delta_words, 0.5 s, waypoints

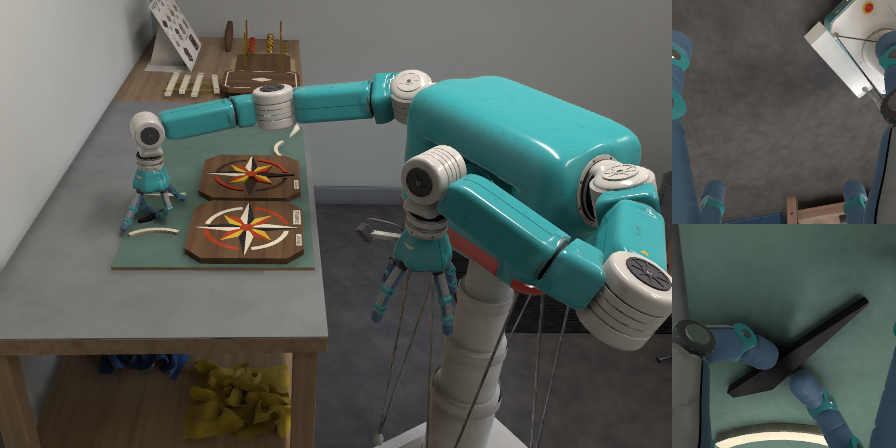R -389 780 1355, -1 100 -2, 84 0 -54, 15, tips 0 -14 111, 94 0 111, 0 14 111, -90 0 114. L 154 595 809, 0 100 0, -54 0 84, 126, tips 0 73 123, 73 0 123, 0 -73 123, -73 0 123. Base. Camera 793, 3 50 87, 100 -5 0

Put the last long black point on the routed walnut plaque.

R down 1 close 10t500505500i502500498m500495500r494500495 L right 0 tipaway 0 B500500500
